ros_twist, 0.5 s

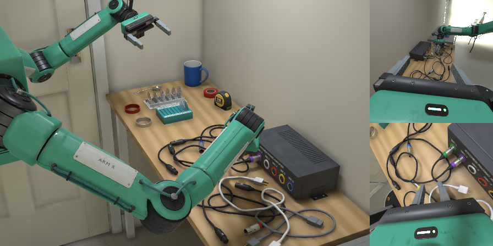R 703 -201 91, 14 54 -83, 85 -50 -19, 34. L 654 227 347, 22 -93 -27, -97 -18 -19, 110. Camera -27 -1276 918, 41 77 -48, 88 -47 -1

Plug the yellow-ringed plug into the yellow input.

right_twist: {linear: {x: -0.065, y: 0.011, z: -0.028}, angular: {x: -0.19, y: -0.26, z: 1.19}}
right_gripper: {position: 0.034}
left_twist: {linear: {x: 0.000, y: 0.000, z: 0.000}, angular: {x: 0.00, y: 0.00, z: 0.00}}
left_gripper: {position: 0.110}
